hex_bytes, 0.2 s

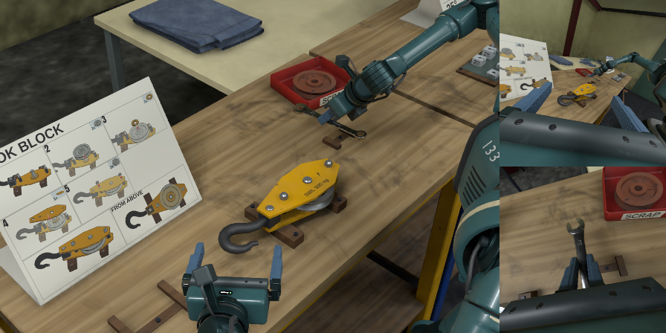R 186 909 1309, -44 79 42, 69 0 73, 17. L -19 735 693, 13 7 99, 99 -7 -12, 110. Base. Camera 996, 0 63 78, 100 0 0

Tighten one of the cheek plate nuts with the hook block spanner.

8347937D399C7E95C4FFF800800800800800800000800800800
